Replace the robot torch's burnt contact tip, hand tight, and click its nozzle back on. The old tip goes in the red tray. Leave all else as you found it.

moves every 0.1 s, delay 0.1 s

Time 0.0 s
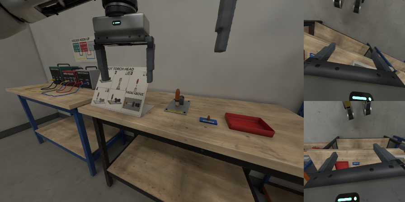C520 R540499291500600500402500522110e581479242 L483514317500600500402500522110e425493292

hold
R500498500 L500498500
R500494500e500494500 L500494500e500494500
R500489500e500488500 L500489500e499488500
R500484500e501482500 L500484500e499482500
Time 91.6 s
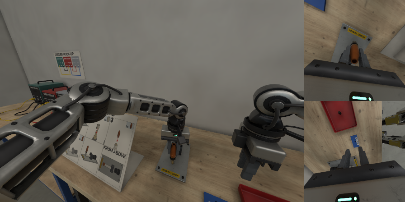C520 R565573302500600500456500410025e617517252 L524596341500600500402500521025e461523311

hold
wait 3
L500503500
L500506500
L500509500
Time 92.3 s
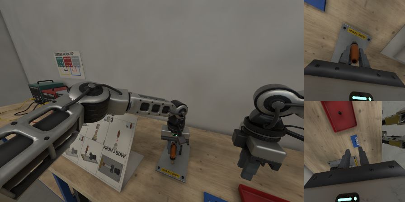C520 R565573302500600500456500410025e617517251 L524596341500600500402500521025e461523311

L500512500
L500513500
L500514500
hold
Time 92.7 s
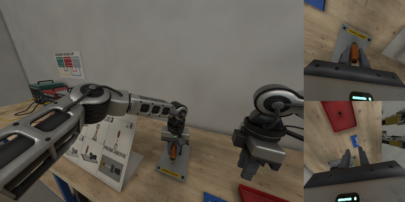C520 R565573302500600500456500410025e617517252 L524597341500600500402500521025e461524311

hold
R501501502 L500508500
L500504500
L500501500
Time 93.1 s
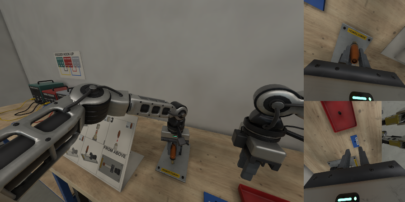C520 R565573302500600500456500410025e617517252 L524597341500600500402500521025e461524311

L500498500
L500497500
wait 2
L500499500
hold
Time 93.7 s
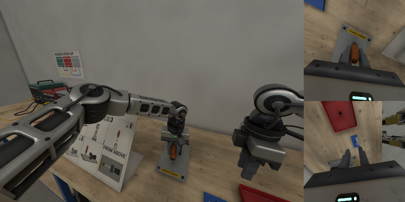C520 R565573302500600500456500410025e617517251 L524597340500600500402500521025e461523311

hold
hold
L500500500
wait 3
L500500500500500500521
hold
hold
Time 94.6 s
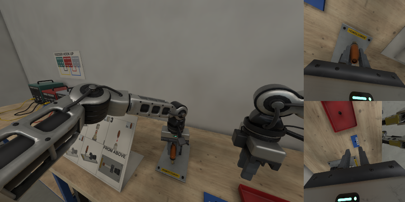C520 R565573302500600500456500410025e617517251 L524597341500600500402500521027e461524311

hold
L500497500
L500487500
L500474499
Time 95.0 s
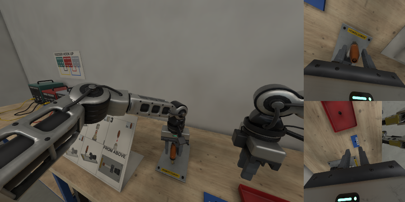C520 R565573302500600500456500410025e617517251 L524597341500600500402500521046e461523311

L500465499
L498461499
L492462496
L484466490
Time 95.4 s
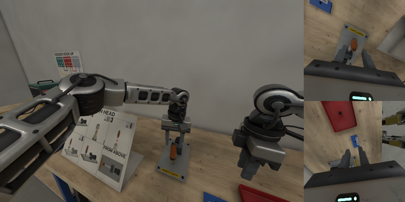C520 R565573302500600500456500410025e617517251 L523581340500600500402500521046e459517310

L473473483
L466479478e460478493
L465484477e460481491
L470487480e466486491
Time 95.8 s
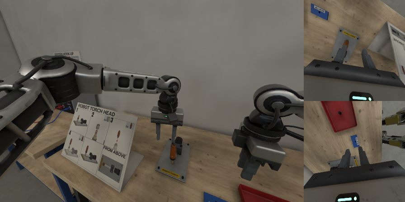C520 R565573302500600500456500410025e617517251 L513571334500600500402500521046e447508307

L478492485
L485494490
L492497495
hold
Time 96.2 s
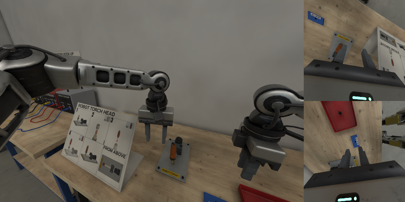C520 R565573302500600500456500410025e617517251 L503567327500600500402500521046e436504304

hold
hold
hold
hold
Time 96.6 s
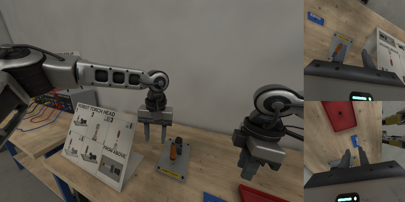C520 R565573302500600500456500410025e617517251 L503567327500600500402500521046e435504304

hold
hold
hold
hold
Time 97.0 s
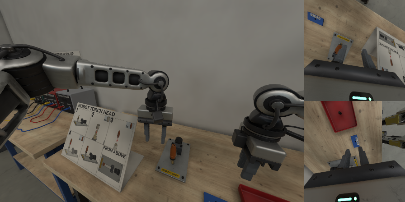C520 R565573302500600500456500410025e617517251 L503567327500600500402500521046e435504304

hold
hold
hold
hold
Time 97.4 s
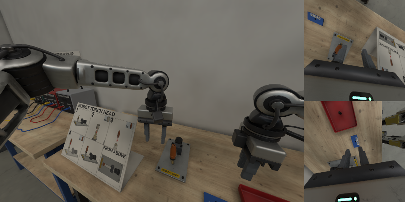C520 R565573302500600500456500410025e617517251 L503567327500600500402500521046e435504304

done
